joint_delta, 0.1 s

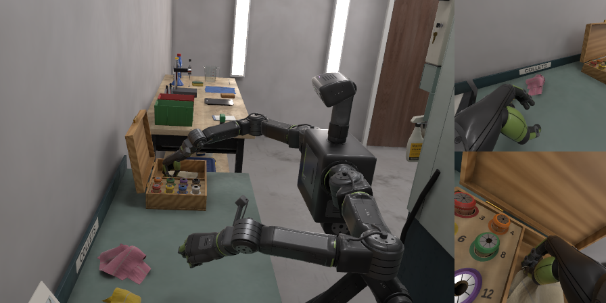R joints 84 58 -91 87 -121 57 -129, 596 -358 40, 0 0 -100, 98 -20 0, 0, tips 14 39 124, 25 49 125, 7 51 125, -10 42 56, -22 42 51. L joints 71 87 -70 101 -61 47 -173, 465 349 145, -1 -57 -82, -99 12 -6, 39, tips 15 -20 124, 23 -74 125, 6 -74 125, -10 -40 66, -21 -39 60. Torso joints 393. Base. Camera 484 1286 792, -7 -93 -35, -100 5 7

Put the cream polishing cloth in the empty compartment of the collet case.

R498492500486495504512500t506533484i493485493m497485491r500500500l501499500 L500500500500500500500501t500500500i500500500m500500500r500500499l500500500 B500500500
